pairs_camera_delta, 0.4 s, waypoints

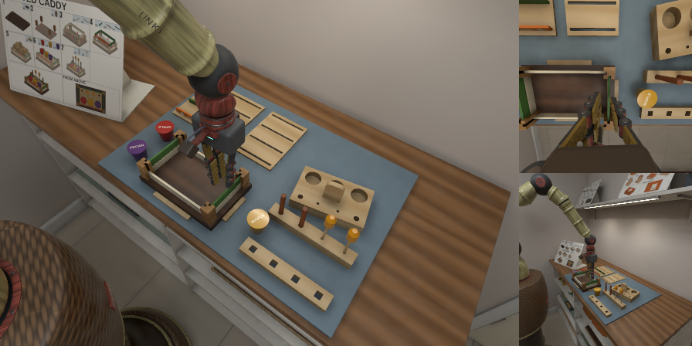R -80 9 723, -3 61 79, 83 45 -32, 18. Base. Camera 695, 3 -61 -79

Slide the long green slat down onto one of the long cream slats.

position x=-14 y=-64 z=+49 rotation rx=+0.6 ry=-13.5 rz=-17.4 | base forward=+0 left=+0 turn_left=+0.0
